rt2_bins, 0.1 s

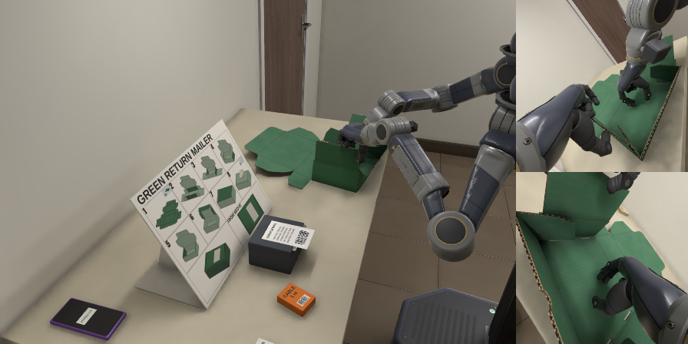R 504 -24 17, 1 1 -100, 86 52 1, 34, tips 15 25 124, 24 74 126, 6 74 125, -10 40 66, -21 39 60. L 479 103 129, 29 -24 -93, -71 60 -37, 36, tips 12 -11 110, 15 -81 110, 6 -44 74, -10 -40 66, -22 -39 59. Base. Camera 203 1236 742, 40 -76 -51, -89 -46 -2

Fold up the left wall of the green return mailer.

0 128 128 128 128 128 128 89 128 127 128 128 128 128 128 128 128 128 128 128 128 128 128 129 144 125 128 128 125 170 128 128 128 128 128 128 128 128 128 128 128 128 128 128 128 128 128 128
